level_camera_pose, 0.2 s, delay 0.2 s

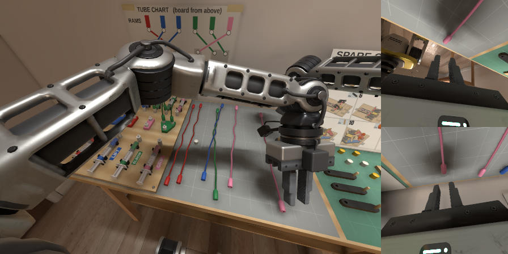R 312 319 479, 6 85 52, -100 1 9, 21. L 225 310 113, 6 81 -58, 99 1 12, 21. Base. Head 13 43. Camera 378, 0 68 73, 100 0 0
R578580370506585552400501509021 L556577278506581442599501512021 B500500500 E500500

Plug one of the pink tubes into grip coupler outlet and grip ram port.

R576588367506577564400500509026 L556587280508577437599500513029
